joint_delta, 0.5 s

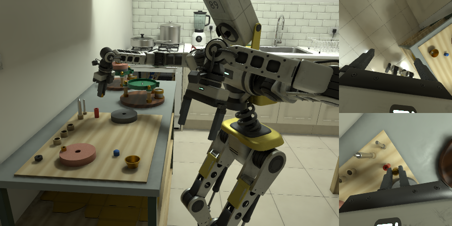R joints 63 71 -53 84 -113 92 60, 474 -513 125, 17 -21 -96, -79 -61 0, 18. L joints 129 67 -107 123 97 -92 -114, 395 280 253, 30 6 -95, 21 -98 0, 110. Torso joints 387. Base. Camera 776 880 575, -41 -83 -37, -90 44 2

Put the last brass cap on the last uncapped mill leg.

R444681521587583528735482 L500500500500500500500500 B500500500
